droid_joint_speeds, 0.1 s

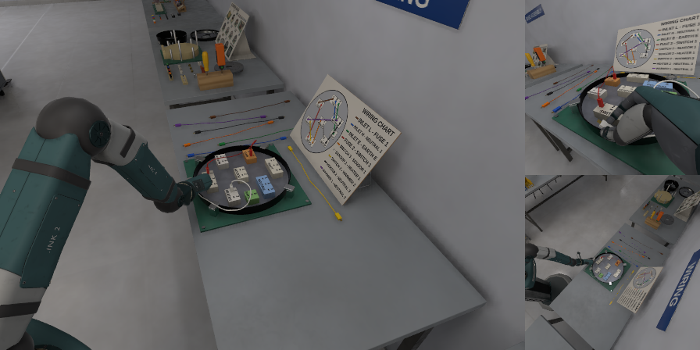R joints -4 48 109 -35 62, 703 79 67, 49 56 -67, 76 -65 0, 2, tips 16 35 124, 16 59 125, 7 45 65. Torso joints 625. Base. Camera 43 -398 766, 72 26 -65, 34 -94 0

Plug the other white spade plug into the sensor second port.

[0.00, 0.00, 0.00, 0.00, 0.00, 1.00, 0.000, 0.000, 0.000, 0.000, 0.000, 0.000, 0.000, 0.000, 0.000, 0.000, 0.000, 0.000, 0.00]
